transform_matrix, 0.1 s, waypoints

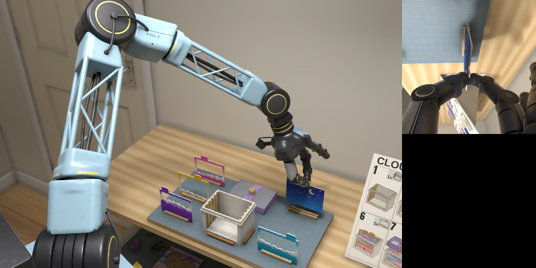R 754 0 961, 25 -30 -92, 93 33 15, 0, tips 0 -11 175, 30 108 170, 0 8 177, -30 108 170. Base. Camera -124 -613 1767, 54 66 -53, 76 -65 -4
matrix: -0.264 0.931 0.254 0.754 0.894 0.335 -0.297 0.000 -0.361 0.148 -0.921 0.961; gripper: 0.000; thumb: 0.000 -0.011 0.175; index: 0.030 0.108 0.170; middle: 0.000 0.008 0.177; ring: -0.030 0.108 0.170
base: 0.000 0.000 0.000

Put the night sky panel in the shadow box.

matrix: -0.267 0.933 0.241 0.754 0.894 0.334 -0.300 0.000 -0.361 0.135 -0.923 1.011; thumb: 0.000 0.009 0.164; index: 0.030 0.103 0.172; middle: 0.000 -0.024 0.159; ring: -0.030 0.103 0.172
